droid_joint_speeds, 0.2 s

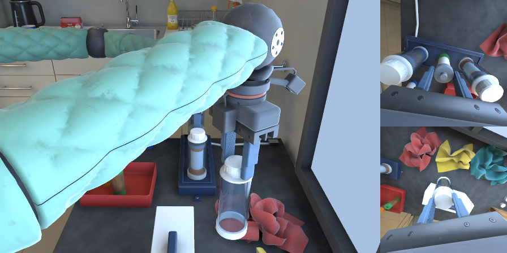R joints 102 43 -92 89 -82 96 -159, 863 -250 1104, -1 0 -100, 44 -90 -1, 41. L joints 80 40 -79 93 82 -95 47, 847 194 932, 0 0 -100, -10 -100 0, 46. Torso joints 633. Camera 743 -679 1416, 8 87 -48, 100 -9 0

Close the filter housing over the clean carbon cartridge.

[-0.01, -0.09, 0.02, 0.00, 0.01, 0.01, 0.05, 0.72, 0.00, 0.00, 0.00, 0.00, 0.00, -0.01, -0.01, 0.46, 0.000]
